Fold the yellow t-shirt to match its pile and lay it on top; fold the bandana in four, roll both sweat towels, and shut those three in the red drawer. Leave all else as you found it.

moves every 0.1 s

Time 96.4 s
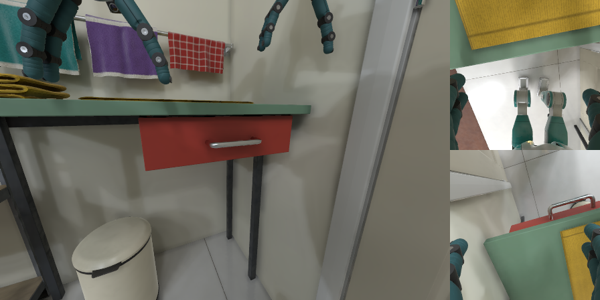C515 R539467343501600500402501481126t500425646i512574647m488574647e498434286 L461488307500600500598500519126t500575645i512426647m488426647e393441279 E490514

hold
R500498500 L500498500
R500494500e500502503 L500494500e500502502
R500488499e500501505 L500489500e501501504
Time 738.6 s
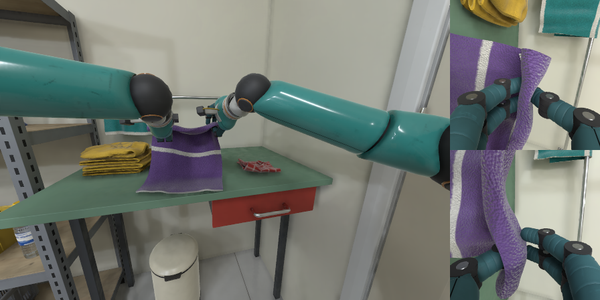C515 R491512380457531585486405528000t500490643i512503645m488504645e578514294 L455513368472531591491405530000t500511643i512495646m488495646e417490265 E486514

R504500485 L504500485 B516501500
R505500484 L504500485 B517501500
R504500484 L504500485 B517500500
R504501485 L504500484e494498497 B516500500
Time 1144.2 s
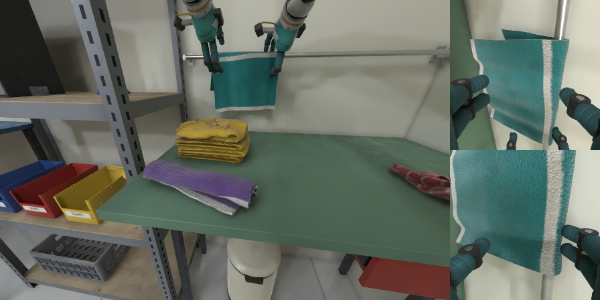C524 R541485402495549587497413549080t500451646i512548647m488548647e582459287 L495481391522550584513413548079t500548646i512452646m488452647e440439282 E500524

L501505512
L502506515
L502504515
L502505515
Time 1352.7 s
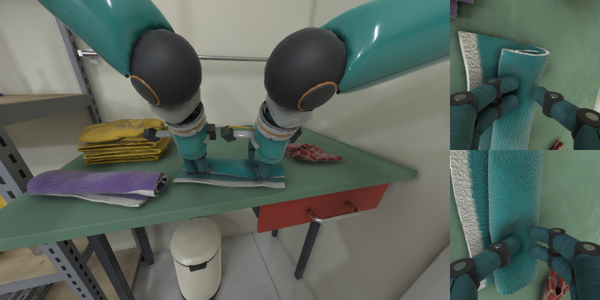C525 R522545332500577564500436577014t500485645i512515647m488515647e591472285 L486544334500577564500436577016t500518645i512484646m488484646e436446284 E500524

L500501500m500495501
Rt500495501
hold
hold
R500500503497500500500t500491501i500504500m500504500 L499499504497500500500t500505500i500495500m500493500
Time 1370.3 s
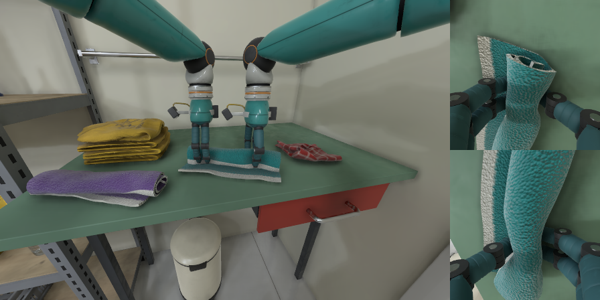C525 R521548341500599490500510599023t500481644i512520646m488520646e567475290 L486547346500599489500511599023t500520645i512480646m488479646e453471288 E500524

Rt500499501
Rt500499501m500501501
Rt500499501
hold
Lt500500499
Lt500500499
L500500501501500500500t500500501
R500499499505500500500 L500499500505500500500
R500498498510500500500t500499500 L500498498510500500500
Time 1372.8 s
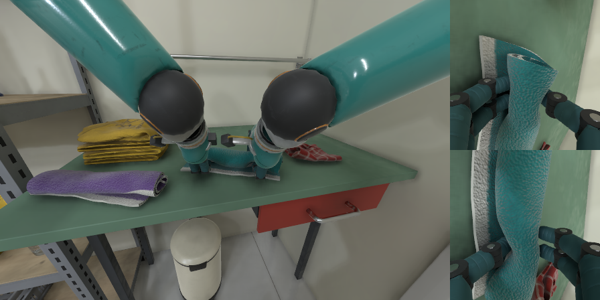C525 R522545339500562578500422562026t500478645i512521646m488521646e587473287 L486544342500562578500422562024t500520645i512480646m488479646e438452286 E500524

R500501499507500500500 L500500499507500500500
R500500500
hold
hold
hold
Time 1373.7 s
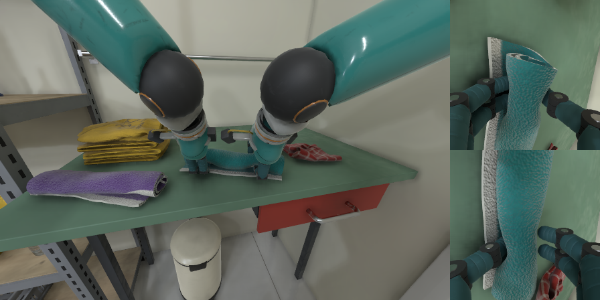C525 R522546336501576565500435576032t500475645i512524647m488524647e587469286 L486545339499576565500435576029t500524646i512477647m488477647e438448285 E500524

R500502488470500500500t500490500i500510500m500510500e499482499 L500500489470500500500t500511500i500489500m500490500e490491497
R500502490470500500500 L500501491471500500500e483510502
R500501493469500500500 L499500494470500501500e483524505
R499500495471500501500m500501500 L499499495471500501500i500499500
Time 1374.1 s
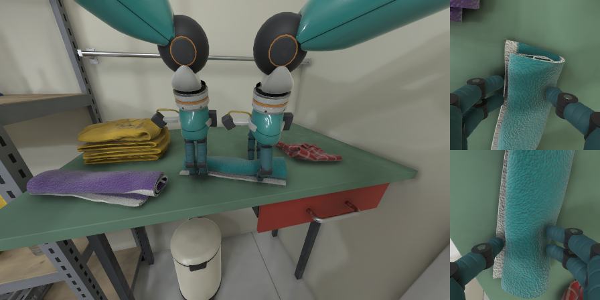C525 R522546331501597525500475597048t500467645i512532647m488532647e585463287 L486545334499597526499474597047t500533645i512468646m488468647e432450285 E500524

R499497497474500501500 L500498497474501500500
R500496499477500500500 L501497499477501500500
R499496501479500500500 L500497500479500500500
R499496502483500500500 L500497501483500500500
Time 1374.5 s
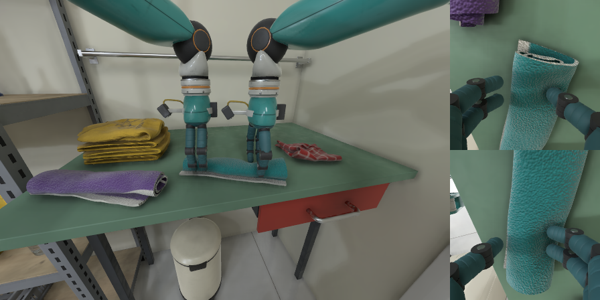C525 R521545331500600492500508600049t500467645i512532647m488532647e578467289 L486543333500600492499508600048t500533645i512468646m488468647e436460287 E500524

R500497501489500500500 L499498501489500500500
R500498500494500500500 L500498500494500500500
hold
hold
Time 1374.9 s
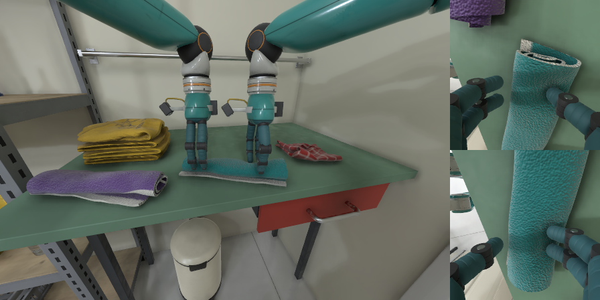C525 R521544331500599484500516599049t500467645i512532647m488532647e574469290 L486543333500599484500516599048t500533645i512468646m488468647e440464288 E500524

hold
R501500504497500500500t500504500i500496500m500496500 L499500505497500501500t500496500i500504500m500504500
R501499507494500500500t500511500i500489500m500489500 L499499508494500501500t500488500i500512500m500511500
R500500506494500500500t500503500i500497500m500497500 L500500506494500500500t500497500i500502500m500503500
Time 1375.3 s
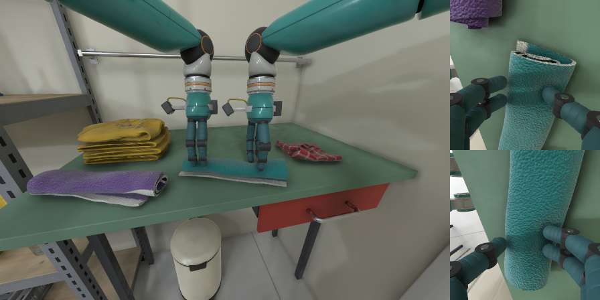C525 R522544332500598479500521598036t500473645i512526647m488526647e571471290 L486542335500598479500521598035t500526646i512475647m488474647e444467288 E500524

R499500504496500500500t500501500i500498500m500498500 L500501504496500500500t500498500i500502500m500502500
R499499503497500500500t500500501i500499500m500499500 L500501503497500500500t500499500i500501500m500501500
R500499502497500500500t500506499i500495499m500495499 L500500503498500500500t500493499i500505499m500505499
Rt500510497i500493498m500492498 L500500502t500490497i500508498m500508498
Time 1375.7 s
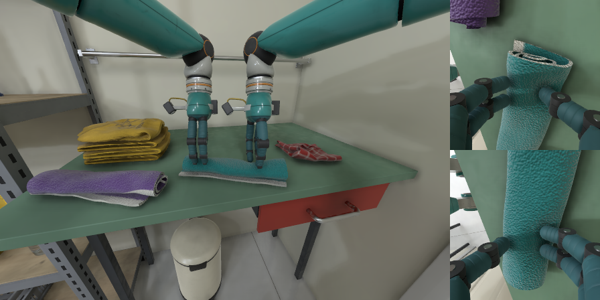C525 R521543333500597474500526597031t500476645i512524646m488523646e566472290 L486542336500597475500525597029t500523645i512477646m488477646e449470288 E500524

R500501501501500500500t500501500i500499500m500499500 L500501501t500489497i500509498m500509498
R500502500507500499500t500502500i500498500m500498500 L500501500507500500500t500491497i500507498m500507498
R501503498514500499500t500505499i500496499m500496499 L501502498514500500500t500494499i500505499m500505499e472476500
R500502496517500500500t500509497i500493498m500493498 L500501497516500500500t500498500i500503500m500503500
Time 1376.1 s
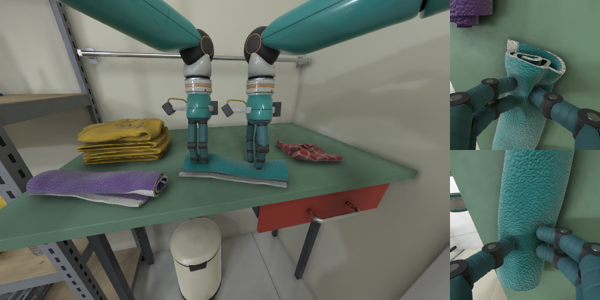C525 R522544333501599488500512599021t500481644i512520645m488519645e572471290 L486543336500599488500512599012t500514643i512484644m488484644e443466288 E500524

R500503496516500500500t500508498i500494499 L500502497516500500500t500501501i500501501m500501501
R501505497514500500500t500503500m500497500e518489497 L501504498515500499500t500502501i500500501m500500501
R500504499513500501500t500500501i500499501m500499501 L501503498513500499500t500502501m500499501
R500503499510500501500t500498501i500500501m500500501 L500503499510500500500i500499501
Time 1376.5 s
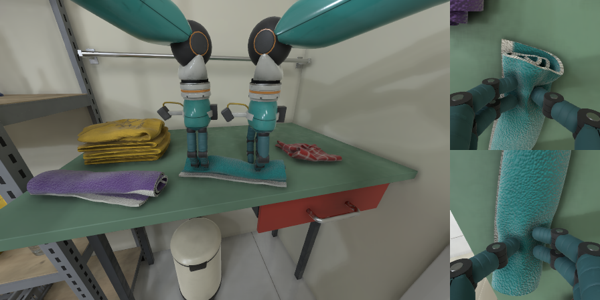C524 R521546333500600509500491600014t500485643i512516645m488516645e580466288 L486545336500600509500491600014t500516644i512484645m488484645e435458287 E500524

R501503499506500500500 L500503499507500500500t500502501m500499501
R501503500503500500500t500498502i500501501 Lm500498501
Rt500497502m500501501
R501501501497500500500 L500500502498500500500t500501501
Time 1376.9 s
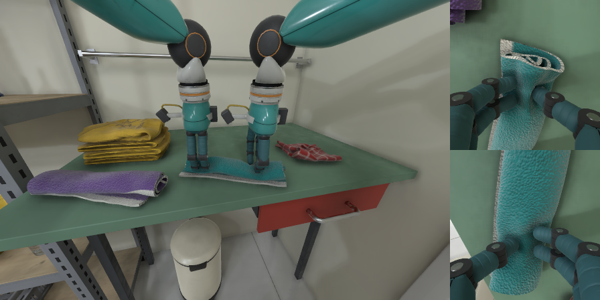C524 R521546333500599513500487599016t500484644i512517646m488517646e582465288 L486545336500599513500487599017t500517645i512483646m488483646e434456286 E500524

R501500502494500499500 L500499502494500500500
R501499502492500499500 L500499502492500500500i500499500
R501499501491500500500 L499498502492500500500
R501498501492500500500 L500497501492501500500e509504501
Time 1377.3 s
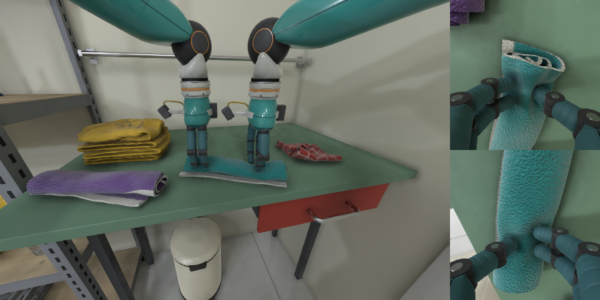C525 R522545333500600501500499600018t500483645i512518646m488518647e579466288 L486544336500600502500498600019t500518645i512482646m488482646e435459287 E500524

R500497501493500500500 L500497501493501501500
R500496501494500500500 L500496501494500501500
R500497501495500500500 L500497500495500500500
R499497501497500500500 L500497500496500500500
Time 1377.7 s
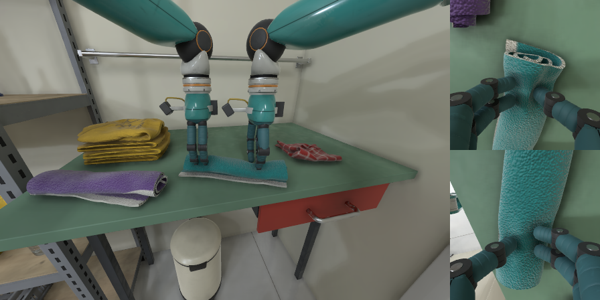C525 R522544333500600493500507600019t500482645i512518646m488518647e576468289 L486543336500600493500507600019t500518645i512482646m488482646e439461287 E500524

R499497500498500500500 L500497500
R500496500498500500500 L500497501498500500500
R500496500 L500497501
R500497501 L500498500
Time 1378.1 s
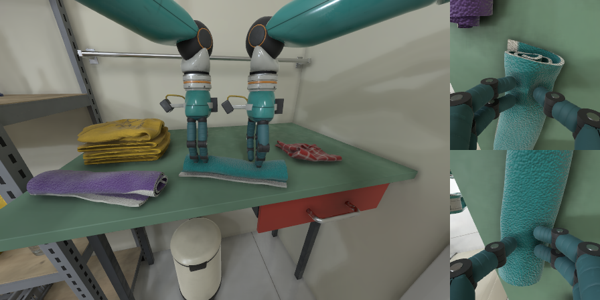C525 R521542333500600491500509600019t500482645i512518646m488518647e575467289 L486541336500600491500509600019t500518645i512482646m488482646e440461287 E500524

R500498500501500500500t500497500i500502500m500502500 L500497499
R500498500t500496500i500504500m500503500 L500497500501500500500
R501498500501500500500i500503500m500503500 L500497500502500500500
R500497500501500500500 L500498500t500503500i500498500m500497500
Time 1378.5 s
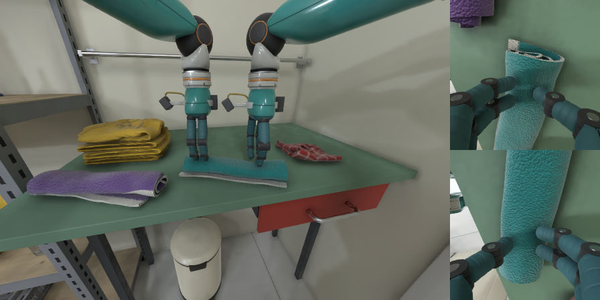C525 R522541333500600492500508600025t500478645i512521646m488520647e576467289 L486540336500600492500508600019t500518645i512482646m488482646e439460287 E500524

R500497500 L500497500
R500497499501500500500 L500497500501500500500t500503500m500498500
R500497499502500500500 L500496500503500500500
R500497500502500500500
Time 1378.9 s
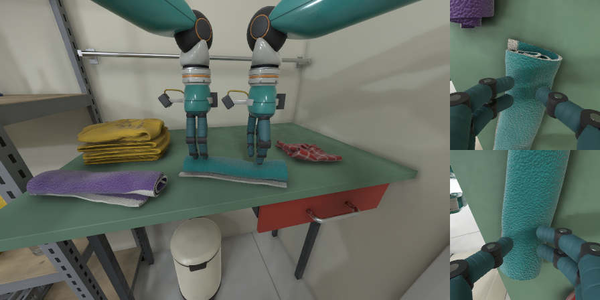C525 R521540333500600494500506600026t500478645i512521646m488521647e577465289 L486539336500600495500505600024t500521645i512480646m488480647e438458287 E500524

R500499500 L500499499
hold
hold
R501485499t500497500i500503500m500503500 L499484500
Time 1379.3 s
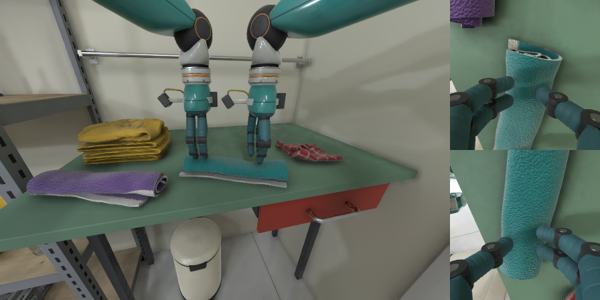C525 R522539333500600495500505600026t500478645i512521646m488521647e577465289 L486538336500600495500505600024t500522645i512480646m488480647e438458287 E500524

R501471498501500500500t500488500i500512500m500511500e503480497 L497469498
R500472496505499500500m500512500e508478495 L492467493501498500500
R499484493507498500500e512485495 L485477488502497500500
R499493493508498500500m500504500 L477488484502497500500
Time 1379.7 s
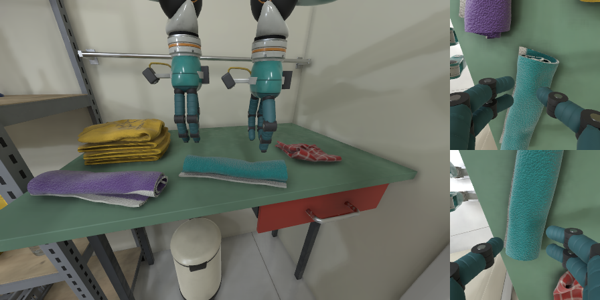C524 R521529331500600503498497600049t500467645i512532647m488532647e580458287 L481526332500600498497502600025t500522645i512480646m488480647e431449284 E500524

R499495493509498500500 L472491481502497500500e465480487
R499497492509498500500 L468494479502497500500e465481484
R499498492508498500500 L467495479502497500500
R499498492508498500500 L468496480502498500500
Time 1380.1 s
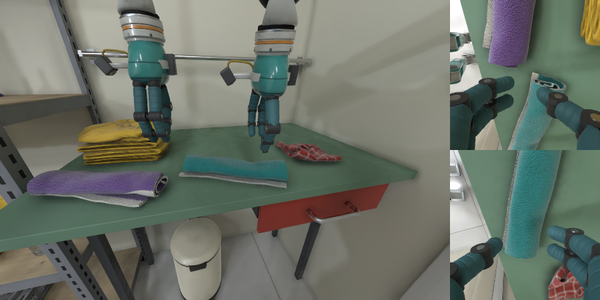C524 R521528328499599516495484599050t500466645i512533647m488533647e585454285 L468524323500600501493499600025t500522645i512480646m488480647e416442277 E500524

R499500492507498500500 L467498481502498500500
R499500492508499501500 L467497482501497501500e469491480
R499500491509498501500 L466496483501497501500e472491479
R499500489508498501500 L465496485502497500500e471494477
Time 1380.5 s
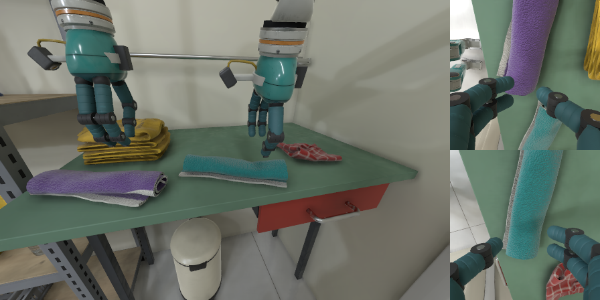C525 R521528324498596528493472596050t500466645i512533647m488533647e589452284 L453522314500600504489496599025t500522645i512480646m488480647e402438268 E500524

R498499490509498501500 L465496486502497500500
R498501490509498501500 L464497486501497501500
R499501490509498501500 L464497487501498501500
R499500489509498501500 L464497488501498501500
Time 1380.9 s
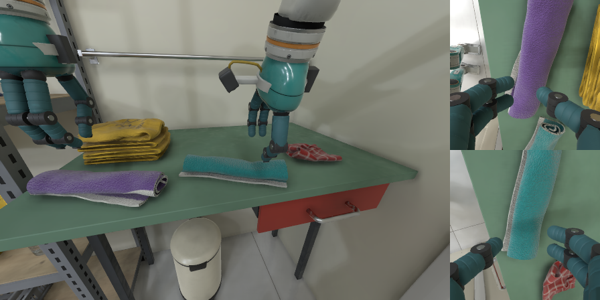C525 R520528320495591541491459590050t500466645i512533647m488533647e592451282 L438521308499600507485493599025t500522645i512480646m488480647e390438257 E500524

R498500488509498501500e502497498 L463498488501497501500e477500472
R498501488509498501500e501497499 L462498489501497500500e479501471
R498500490508498501500 L466497491501498500500
R499501494 L479499495
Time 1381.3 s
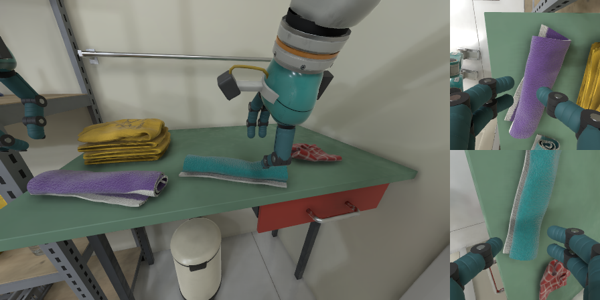C524 R519527316493585552489448584050t500466645i512533647m488533647e593450282 L423520304499600508481492598025t500522645i512480646m488480647e380439245 E500524

R500500498501499500500 L493500499501499501500
hold
R501500500500500500500
B500500499
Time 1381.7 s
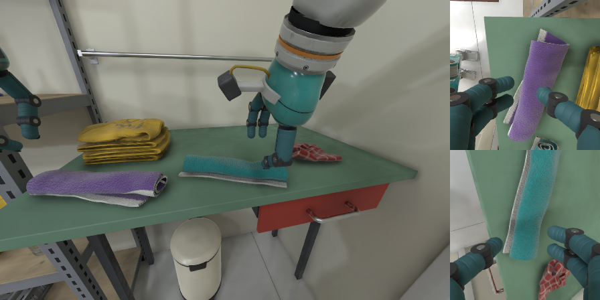C525 R519527315492585552488447584050t500466645i512533647m488533647e593450282 L422520303498600509481491598025t500522645i512480646m488480647e379439243 E500524

B498502489
B494506472
B491510455
L499499498 B489512446
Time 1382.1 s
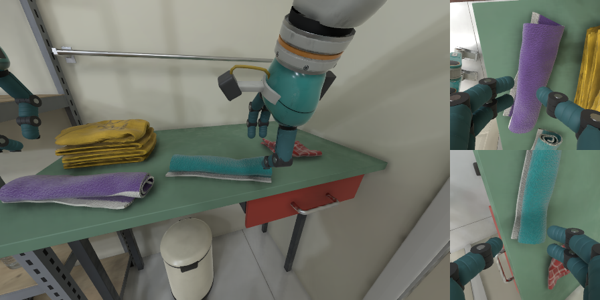C525 R519527315492585552488447584050t500466645i512533647m488533647e592450284 L422520303498600509481491598025t500522645i512480646m488480647e379439241 E500524

B489512447
B491510456
R500501501 B495506472
hold
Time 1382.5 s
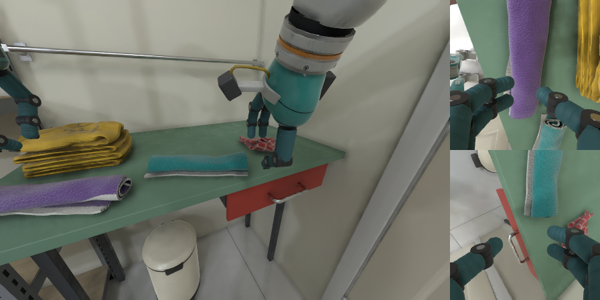C524 R519527315492585552488447584050t500466645i512533647m488533647e593450282 L422520303498600509481491598025t500522645i512480646m488480647e379439243 E500524

hold
hold
hold
hold
